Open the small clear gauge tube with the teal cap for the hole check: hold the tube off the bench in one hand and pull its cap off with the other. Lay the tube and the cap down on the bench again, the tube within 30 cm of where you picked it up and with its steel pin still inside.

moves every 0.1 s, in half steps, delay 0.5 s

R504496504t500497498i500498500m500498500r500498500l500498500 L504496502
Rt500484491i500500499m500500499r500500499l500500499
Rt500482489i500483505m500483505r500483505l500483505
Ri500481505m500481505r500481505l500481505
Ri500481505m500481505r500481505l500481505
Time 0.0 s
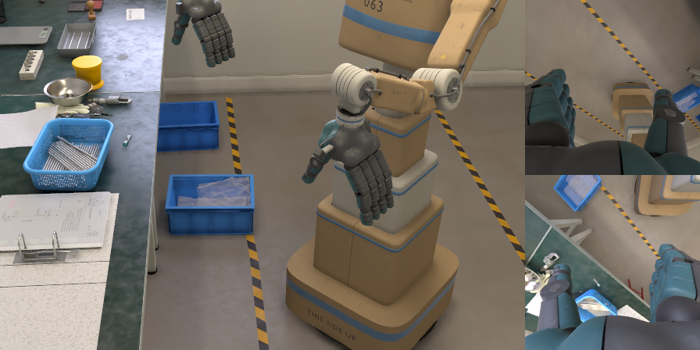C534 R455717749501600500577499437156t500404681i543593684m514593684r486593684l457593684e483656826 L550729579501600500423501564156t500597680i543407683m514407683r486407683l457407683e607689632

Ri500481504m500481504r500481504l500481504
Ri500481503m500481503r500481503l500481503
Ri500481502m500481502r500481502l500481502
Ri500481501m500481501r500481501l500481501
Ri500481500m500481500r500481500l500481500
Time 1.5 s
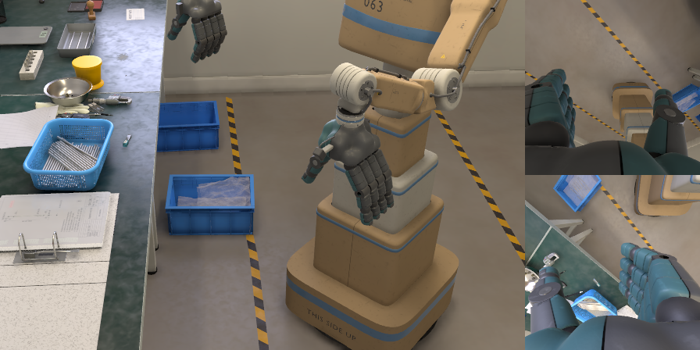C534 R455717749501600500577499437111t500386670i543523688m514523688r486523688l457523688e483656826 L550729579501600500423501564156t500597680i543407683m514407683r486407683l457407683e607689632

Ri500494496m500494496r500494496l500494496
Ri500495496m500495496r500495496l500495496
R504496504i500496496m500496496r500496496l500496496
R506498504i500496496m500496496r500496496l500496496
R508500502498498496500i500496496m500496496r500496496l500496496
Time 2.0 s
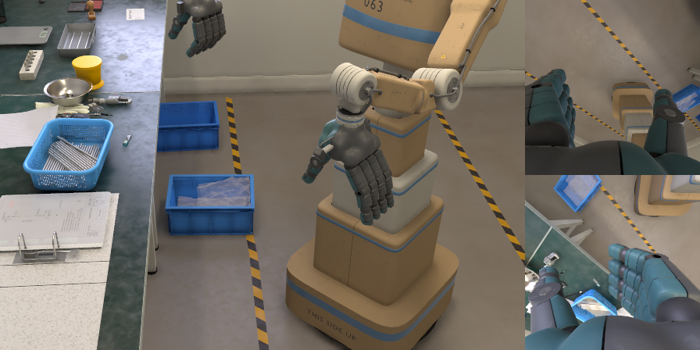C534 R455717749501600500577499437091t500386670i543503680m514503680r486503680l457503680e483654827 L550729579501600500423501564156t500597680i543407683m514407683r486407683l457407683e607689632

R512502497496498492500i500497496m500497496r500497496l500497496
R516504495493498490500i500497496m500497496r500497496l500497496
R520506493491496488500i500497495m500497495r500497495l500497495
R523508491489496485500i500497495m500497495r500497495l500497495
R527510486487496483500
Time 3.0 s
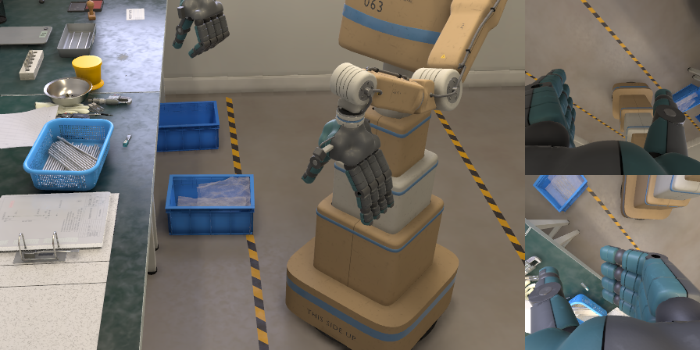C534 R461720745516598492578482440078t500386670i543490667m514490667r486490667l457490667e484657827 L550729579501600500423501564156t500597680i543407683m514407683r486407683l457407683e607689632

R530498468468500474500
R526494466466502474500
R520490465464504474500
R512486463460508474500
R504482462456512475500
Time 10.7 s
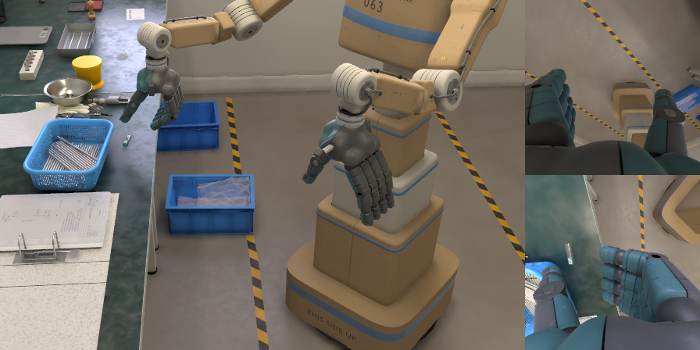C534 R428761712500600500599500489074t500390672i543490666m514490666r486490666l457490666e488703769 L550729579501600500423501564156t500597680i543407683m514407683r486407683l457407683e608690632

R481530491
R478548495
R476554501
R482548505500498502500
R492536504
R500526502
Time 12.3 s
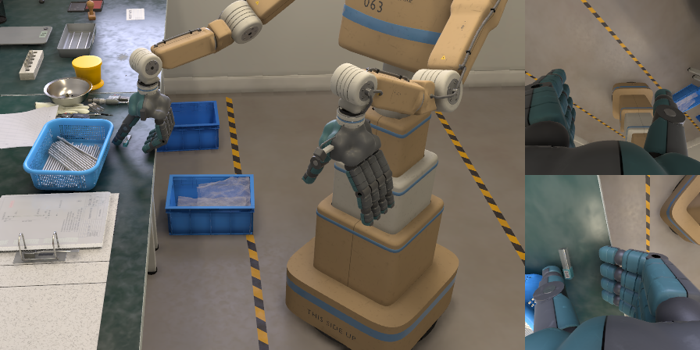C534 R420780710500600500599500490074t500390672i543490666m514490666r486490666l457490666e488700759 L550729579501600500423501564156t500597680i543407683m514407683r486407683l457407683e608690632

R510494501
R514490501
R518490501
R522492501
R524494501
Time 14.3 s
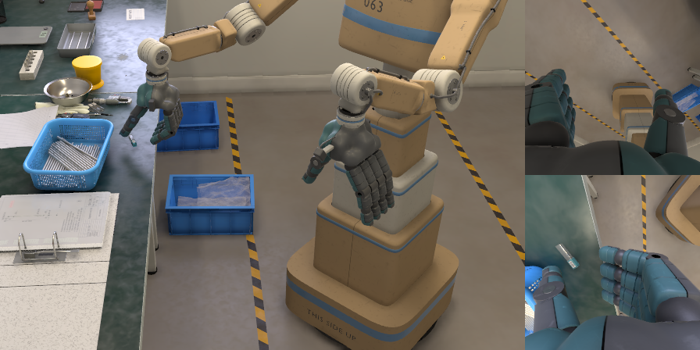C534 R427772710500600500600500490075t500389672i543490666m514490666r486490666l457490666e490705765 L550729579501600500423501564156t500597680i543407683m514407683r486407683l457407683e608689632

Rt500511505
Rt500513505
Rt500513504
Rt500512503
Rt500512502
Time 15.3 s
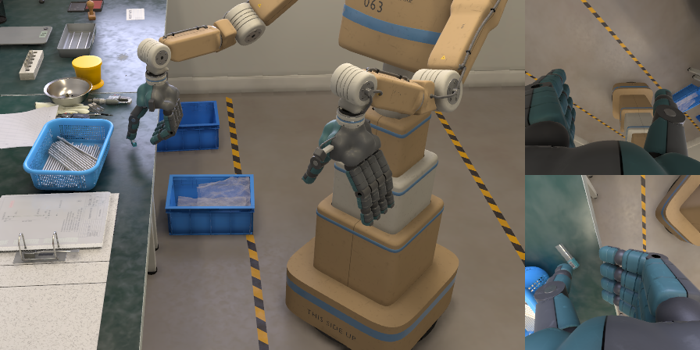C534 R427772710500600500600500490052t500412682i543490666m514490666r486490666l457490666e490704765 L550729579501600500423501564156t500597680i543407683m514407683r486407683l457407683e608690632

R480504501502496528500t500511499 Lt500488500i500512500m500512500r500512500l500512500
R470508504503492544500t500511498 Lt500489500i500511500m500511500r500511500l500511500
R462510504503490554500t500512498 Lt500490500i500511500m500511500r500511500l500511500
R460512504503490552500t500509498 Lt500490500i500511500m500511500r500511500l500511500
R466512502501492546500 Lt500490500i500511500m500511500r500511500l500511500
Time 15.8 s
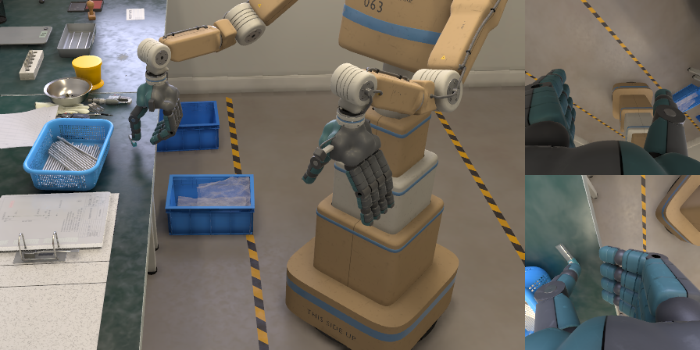C534 R426772710500600500600500490038t500426683i543490666m514490666r486490666l457490666e490704765 L550729579501600500423501564156t500596680i543407684m514407684r486407684l457407684e608690632

R478520499500494530500 Lt500490499i500511500m500511500r500511500l500511500
R492528498 Lt500491499i500511500m500511500r500511500l500511500
R498526498 Lt500491499i500511500m500511500r500511500l500511500
R500518500 Lt500490500i500511500m500511500r500511500l500511500
R502510500 Lt500489500i500511500m500511500r500511500l500511500
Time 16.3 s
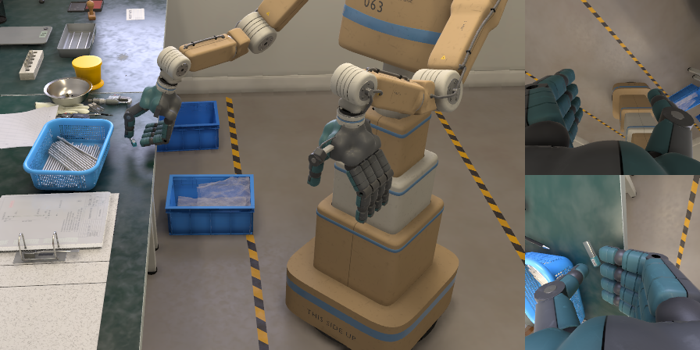C534 R416776710462593501592538497022t500442681i543490666m514490666r486490666l457490666e500714770 L550729579501600500423501564131t500581681i543424684m514424684r486424684l457424684e608689632

R504506500 Lt500489500i500511500m500511500r500511500l500511500
Lt500489500i500512500m500512500r500512500l500512500
Lt500489500i500512500m500512500r500512500l500512500
R502500502502500500500 Lt500489500i500512500m500512500r500512500l500512500
Lt500489500i500512500m500512500r500512500l500512500
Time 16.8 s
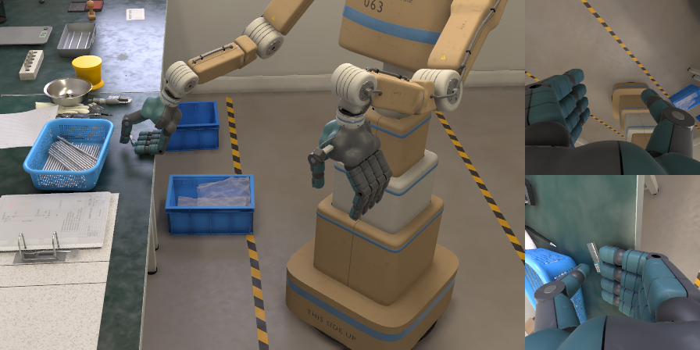C534 R412783710450587500587550499020t500444680i543490666m514490666r486490666l457490666e504718769 L550729579501600500423501564099t500567681i543442684m514442684r486442684l457442684e607689632

Lt500488500i500512500m500512500r500512500l500512500
Lt500488500i500506500m500506500r500506500l500506500
Lt500488500i500505500m500505500r500505500l500505500
L506496502t500488500
L506494502t500492498i500506499m500506499r500506499l500506499
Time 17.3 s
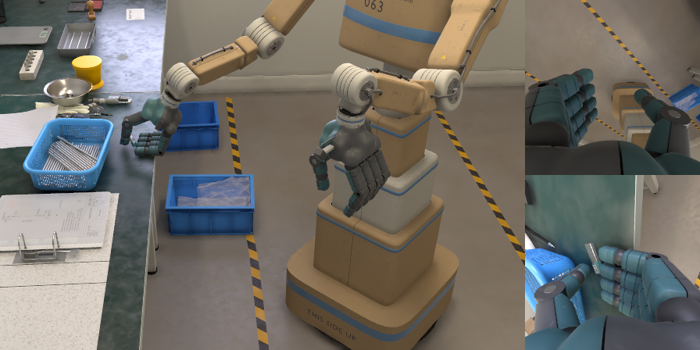C534 R412783710450587500587550499019t500444680i543489666m514489666r486489666l457489666e504718769 L550729579501600500423501564071t500554681i543457684m514457684r486457684l457457684e607689632

Lt500497500i500501500m500501500r500501500l500501500
L504496502t500496499i500501499m500501499r500501499l500501499
Lt500497500i500499500m500499500r500499500l500499500
hold
hold
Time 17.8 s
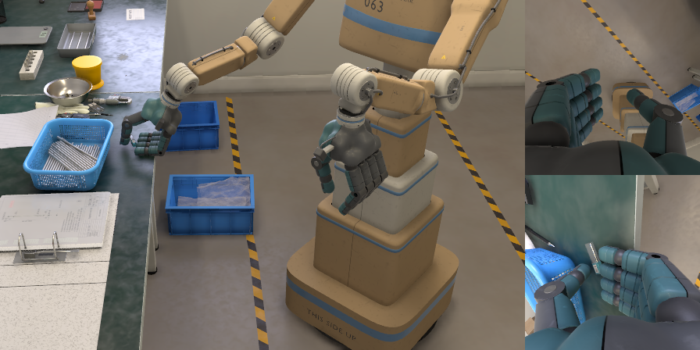C534 R412783710450587500587550500019t500444680i543489666m514489666r486489666l457489666e504718769 L550729579501600500423501564046t500540681i543468684m514468684r486468684l457468684e607689632

R502496502 Lt500499500
R500496502
R498498502
hold
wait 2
Rt500521500
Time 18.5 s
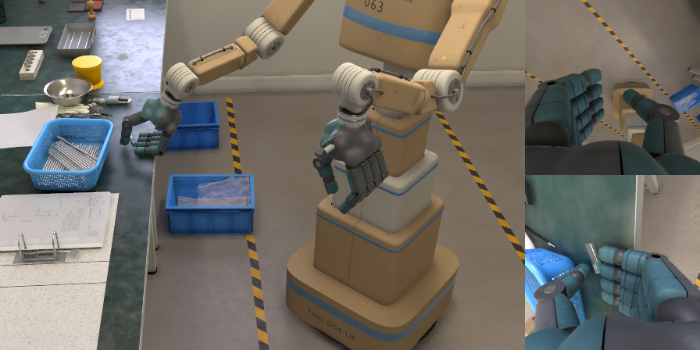C534 R412783710450587500587550500019t500444680i543489666m514489666r486489666l457489666e504718769 L551728579501600500423501564038t500534680i543470683m514470683r486470683l457470683e608690632

Rt500519502
Rt500519502
Rt500518501
Rt500519499
Rt500520498
Rm500499500
R508504504m500498499
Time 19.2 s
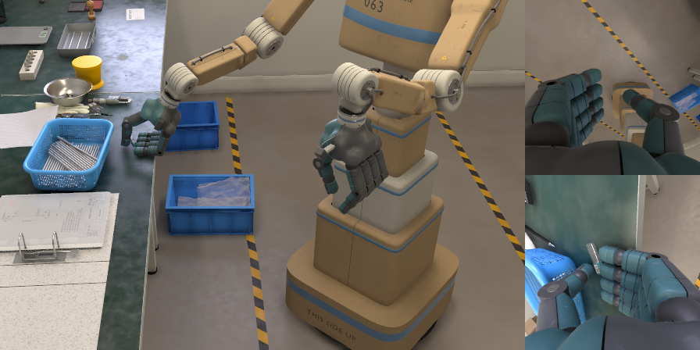C534 R412783710450587500587550500009t500455681i543489666m514489666r486489666l457489666e504717769 L551728579501600500423501564038t500534680i543470683m514470683r486470683l457470683e608690632

Rm500497498
hold
Rt500515497
hold
Rm499496498
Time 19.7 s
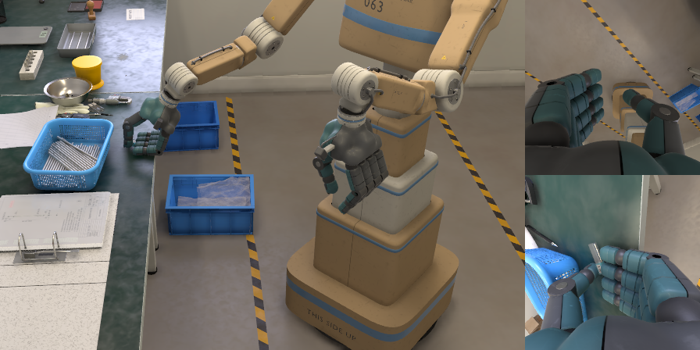C534 R411782710449586500586551500001t500464683i543491667m514491667r486491667l457491667e504717769 L551728579501600500423501564038t500534680i543470683m514470683r486470683l457470683e608690632

Rm499496498
hold
R508498504 L496498504500500504500
R508484504 L484500507501502510500
R508462498496506494500 L471500510501504518500
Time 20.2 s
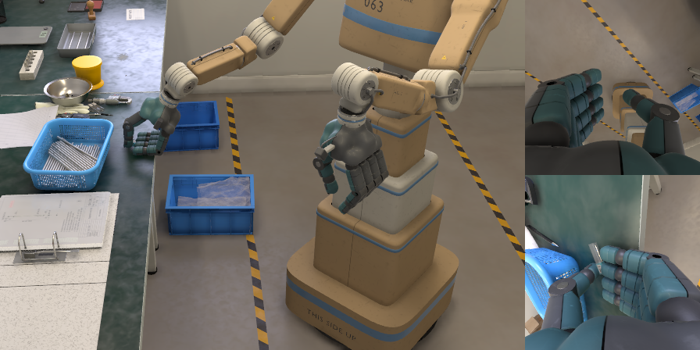C534 R411782710449586500586551500001t500464684i543491667m514491667r486491667l457491667e504717769 L551728579501600500423501564038t500534680i543470683m514470683r486470683l457470683e608690632

R507438488489514491500 L457498515502506526500
R514424469481524485500 L447498519502508534500
R523422453473534478500 L439498522504510538500
R528422440468540474500 L435494524506510542500
R534428434466540472500 L434492528506510542500
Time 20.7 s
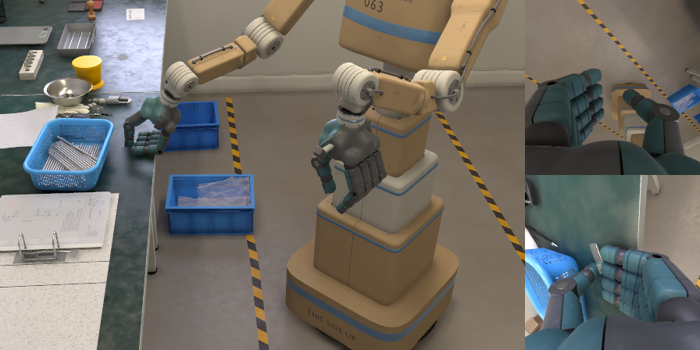C534 R412781710450587500587550499001t500465684i543492668m514492668r486492668l457492668e503717770 L547729580496600500424497565038t500534680i543470683m514470683r486470683l457470683e608691632

R536432430466540470500 L436490532505510544500
R536436428466538470500 L436488534505510544500
R538438426468538472500 L438486536505510542500
R538440426468538472500 L438488540505508542500
R535440424468536470500 L438488542505508542500
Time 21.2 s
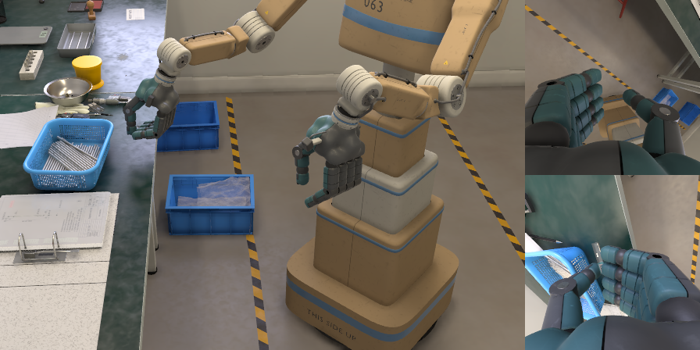C534 R417763699466594491589529465001t500465684i543492668m514492668r486492668l457492668e495709766 L530729585464593506435471570038t500534680i543470683m514470683r486470683l457470683e612696634

R534442426468536470500 L441488544505508542500
R532442426468538470500 L441486546505506544500
R534440426470538468500 L443486550505506544500
R532438428470536468500 L445484549505506542500
R530438426468536468500 L445484549503504542500
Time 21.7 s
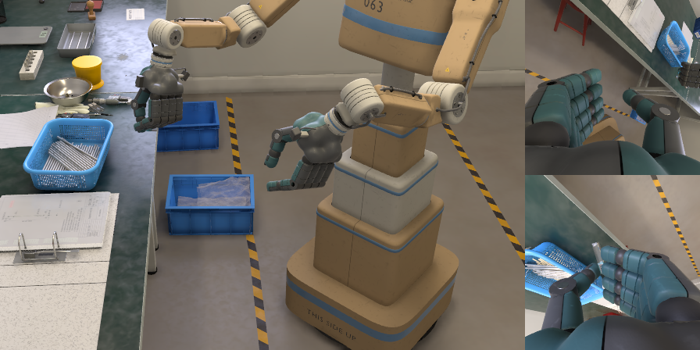C534 R427747678485595471572491432001t500465684i543492668m514492668r486492668l457492668e489702759 L511726595433573514458447573038t500534680i543470683m514470683r486470683l457470683e614703640

R530438428468536466500 L445484551503500542500
R530436428470536466500 L443482554503498542500
R528436430470536466500 L445482551502498540500
R528438430470536464500 L447482547502496540500
R526442434472532466500 L452484541502494536500
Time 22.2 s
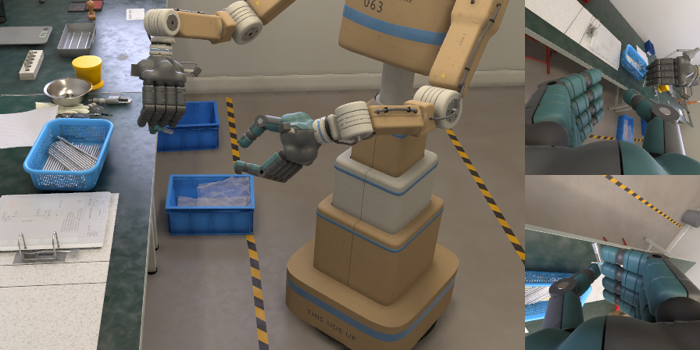C534 R435731657498586448536452420001t500465684i543492668m514492668r486492668l457492668e487698753 L494722608411541521486433573038t500534680i543470683m514470683r486470683l457470683e613711650

R522448441474528471500 L460486532502492528500
R519458453481522477500 L469488526501492520500
R516468467485514483500 L477490519501494516500
R513480481489508489500 L487492513501496510500
R508490494 L496494506
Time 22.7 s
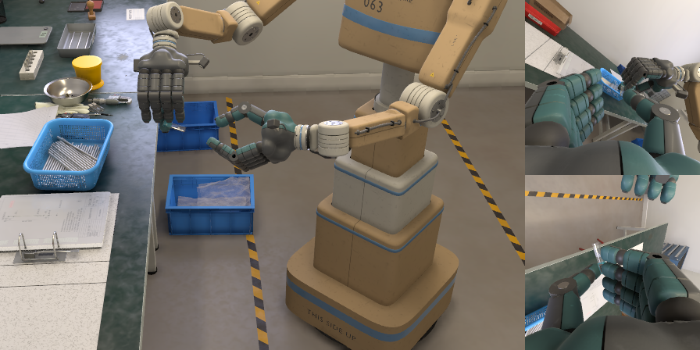C534 R442716639503570428493428430001t500465684i543492668m514492668r486492668l457492668e488698749 L479717620403508521509431572038t500534680i543470683m514470683r486470683l457470683e607714659

hold
hold
hold
L504496502
hold
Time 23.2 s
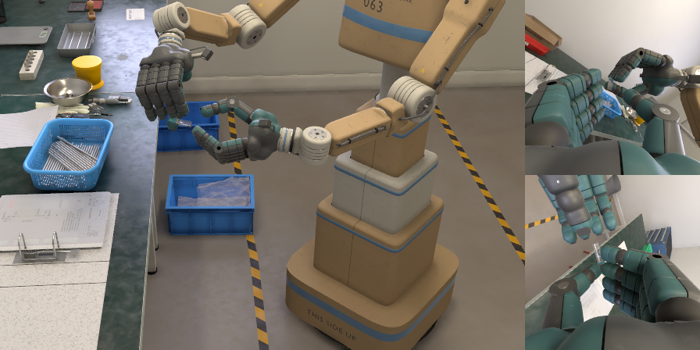C534 R446707627502556417466423447001t500465684i543492668m514492668r486492668l457492668e491698745 L470715625402490515518433572038t500534680i543470683m514470683r486470683l457470683e602713665

R502498502
hold
hold
hold
L498496500510504497500i500501500m500501500r500501500l500501500
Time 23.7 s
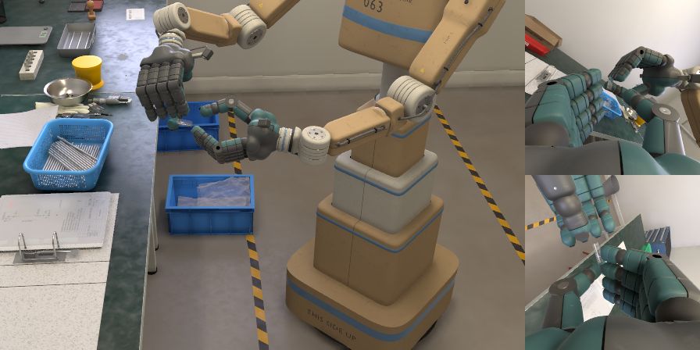C534 R446707627502556417466422447001t500465684i543492668m514492668r486492668l457492668e491699745 L470715625402490515518433572038t500534680i543470683m514470683r486470683l457470683e601713665

L490498499520508495500t500496500i500505500m500505500r500505500l500505500
L484498499522512493500
L480498499519510491500t500496500
L478494503514506493500t500498500i500501500m500501500r500501500l500501500
L480494507t500491498i500504499m500504499r500504499l500504499
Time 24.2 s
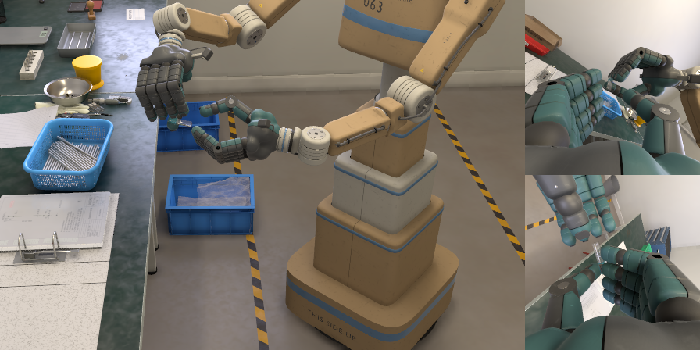C534 R446707627502556417466422447001t500465684i543492668m514492668r486492668l457492668e491699745 L469715625402490516518431570038t500534680i543470683m514470683r486470683l457470683e601713664

L485492509500500500500t500499500i500501500m500501500r500501500l500501500
L490492507t500494498i500503499m500503499r500503499l500503499
L498492504t500501501i500499500m500499500r500499500l500499500
hold
L504492504t500502502
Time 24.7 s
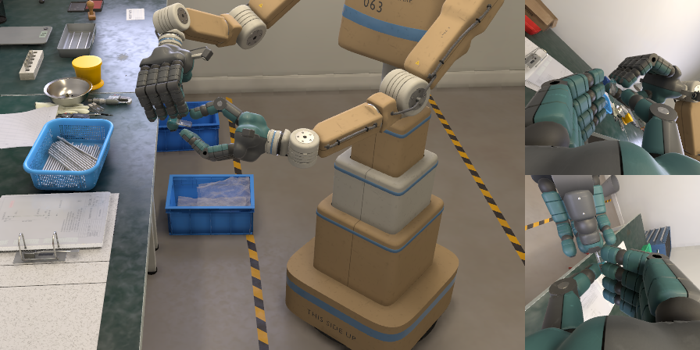C534 R445707627502556417466422447001t500465684i543492668m514492668r486492668l457492668e491699745 L463716625403493521519420557029t500530680i543475683m514475683r486475683l457475683e595705659

Lt500502502
hold
Lt500499501i500500501m500500501r500500501l500500501
Lt500495500i500504501m500504501r500504501l500504501
Lt500494499
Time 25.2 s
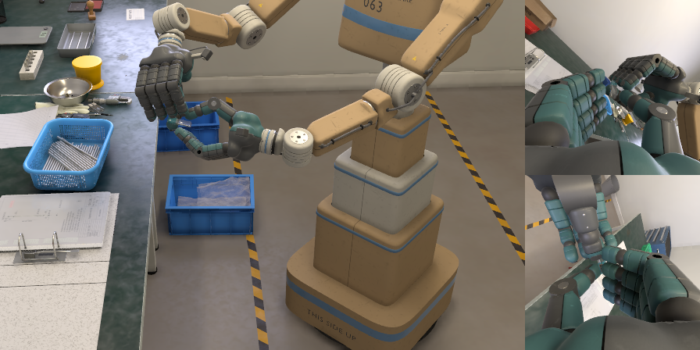C534 R445707627502556417466422447001t500466684i543492668m514492668r486492668l457492668e491698745 L460716626403492521519421558026t500527680i543476683m514476683r486476683l457476683e592701658

Lt500494500i500505500m500505500r500505500l500505500
Lt500494500i500506500m500506500r500506500l500506500
L504492504t500495500i500506500m500506500r500506500l500506500
Lt500494500i500506500m500506500r500506500l500506500
Lt500494500i500506500m500506500r500506500l500506500
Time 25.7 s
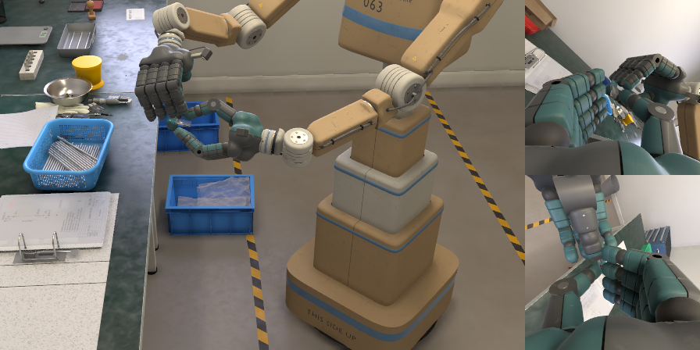C534 R445707627502556417466422447001t500466684i543492668m514492668r486492668l457492668e490698745 L460716626403492521519421558023t500526681i543477684m514477684r486477684l457477684e592701658

Lt500494500i500506500m500506500r500506500l500506500
Lt500499500i500506500m500501500r500506500l500506500
Lt500496498i500502499m500502499r500502499l500502499
Lt500485493i500505497m500505497r500505497l500505497
Lt500475487i500510495m500509495r500510495l500510495
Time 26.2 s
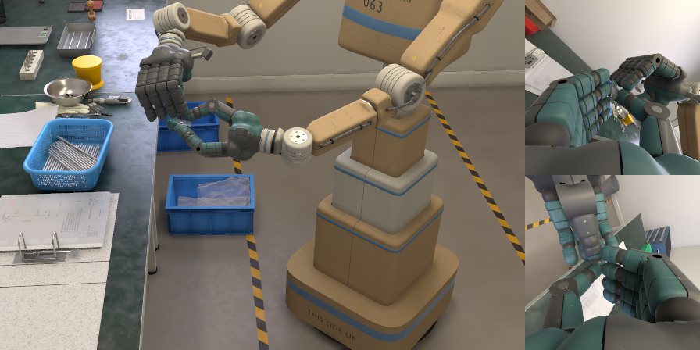C534 R445707627502556417466422447001t500466684i543492668m514492668r486492668l457492668e491699745 L460716626403493521519421558007t500519681i543486684m514486684r486486684l457486684e592701658

R504496502 Lt500471485i500512495m500511495r500512495l500512495
Lt500477489i500510496m500510496r500510496l500510496
Lt500479490i500509496m500509496r500509496l500509496
Lt500477489i500510496m500510496r500510496l500510496
Lt500475487i500511495m500512495r500511495l500511495
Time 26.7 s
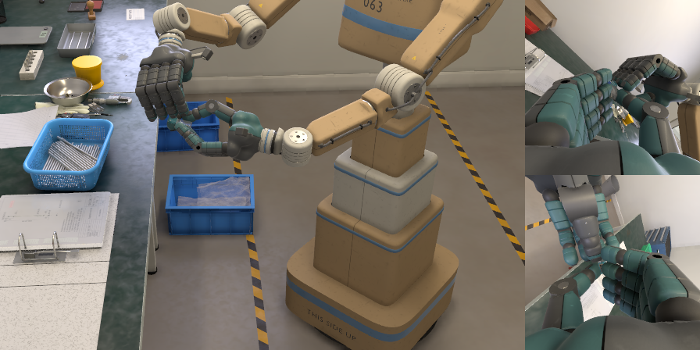C534 R446707627502556417466422447001t500466684i543492668m514492668r486492668l457492668e491699745 L460716626403493521519421558002t500517680i543489684m514489684r486489684l457489684e592701658

hold
hold
hold
L510492505
L512490505
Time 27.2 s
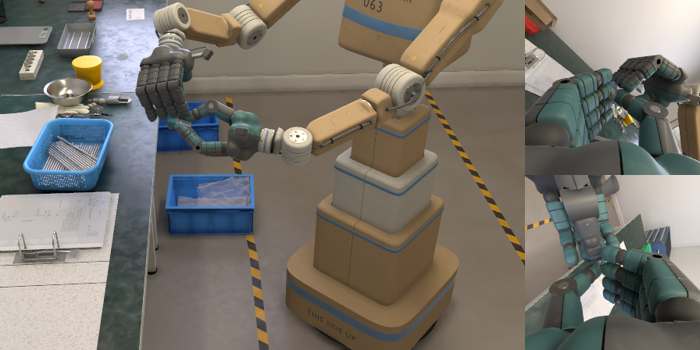C534 R446707627502556417466422447001t500466684i543492668m514492668r486492668l457492668e491699745 L460716626403493521518420558000t500515679i543489683m514489683r486489683l457489683e592701658

hold
hold
Rt500511497
Rt500526493
hold
hold
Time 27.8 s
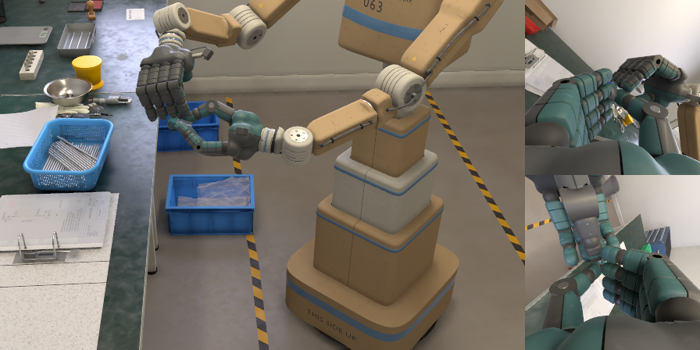C534 R446707627502556417466422447001t500466684i543492668m514492668r486492667l457492667e491699745 L460716626402493521518420558000t500515679i543489683m514489683r486489683l457489683e592702658

hold
Rm500494497
hold
hold
hold
hold
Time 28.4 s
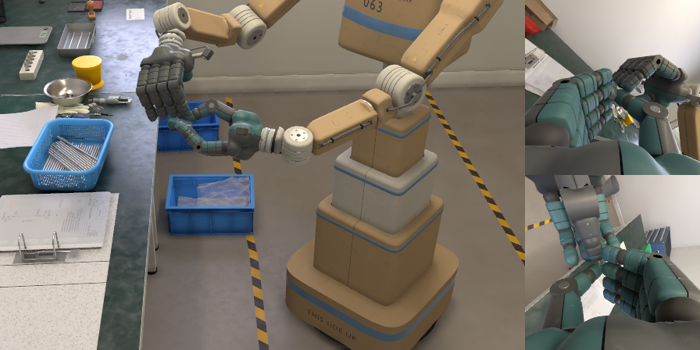C534 R446707627502556417466422447000t500467684i543493668m514493668r486493668l457493668e491699746 L460716626402493521518420558000t500515679i543489683m514489683r486489683l457489683e592702658

R496496502
R492496502
R488496503 L510494505
R486496505
R484496505
R490496503
R492494500
R490494503
R490494503
R490496503 Lt500475488m500513494
